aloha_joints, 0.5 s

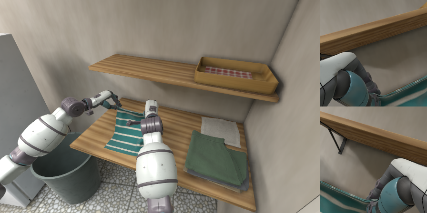R joints 49 24 -25 96 23 -39 25, 882 -115 975, 53 34 -78, 81 9 58, 0, tips 21 44 154, 30 61 154, 6 61 153. L joints 46 14 -16 96 23 -41 13, 884 88 977, 53 -36 -77, -80 8 -59, 0, tips 21 -45 155, 29 -63 155, 6 -62 154. Torso joints 501. Base. Camera 246 -394 1504, 78 26 -57, 33 -94 2
[0.810, 0.250, -0.288, 1.671, 0.406, -0.722, 0.234, 0.00, 0.021, -0.045, 0.155, 0.029, -0.063, 0.155, 0.006, -0.062, 0.154, 0.857, 0.420, -0.430, 1.681, 0.396, -0.675, 0.436, 0.00, 0.021, 0.044, 0.154, 0.030, 0.061, 0.154, 0.006, 0.061, 0.153, 0.501, 0.000, 0.000, 0.000]

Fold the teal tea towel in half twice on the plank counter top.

[0.810, 0.250, -0.304, 1.593, 0.425, -0.620, 0.199, 0.00, 0.023, -0.070, 0.146, 0.029, -0.048, 0.149, 0.006, -0.057, 0.152, 0.852, 0.404, -0.446, 1.607, 0.369, -0.584, 0.430, 0.00, 0.024, 0.068, 0.146, 0.029, 0.049, 0.149, 0.006, 0.059, 0.152, 0.501, 0.000, 0.000, 0.000]
